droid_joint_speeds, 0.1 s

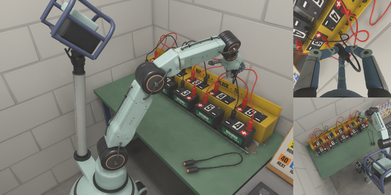R joints 16 15 58 21 65 -32, 635 -95 352, 56 13 -82, 80 17 58, 21, tips 0 -18 145, 16 8 145, -17 8 145. Torso joints 126. Base. Camera -265 -625 949, 45 65 -61, 80 -60 -5

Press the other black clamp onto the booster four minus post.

[-0.15, 0.32, 0.12, -0.02, -0.47, -0.03, 0.96, 0.000, 0.000, 0.000, 0.000, 0.000, 0.000, 0.000, 0.000, 0.000, 0.000, 0.000, 0.000, 0.00]
